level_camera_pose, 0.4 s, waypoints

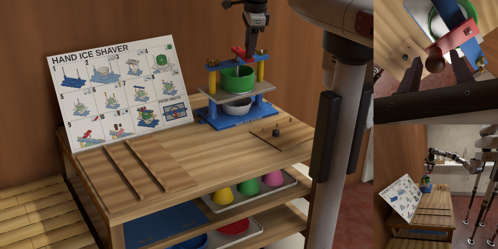R 185 479 1393, -6 99 12, -7 -12 99, 46. Camera 740, -1 47 88, 100 2 0
R546620598494599512493488599046

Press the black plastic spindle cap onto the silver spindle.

R547617598
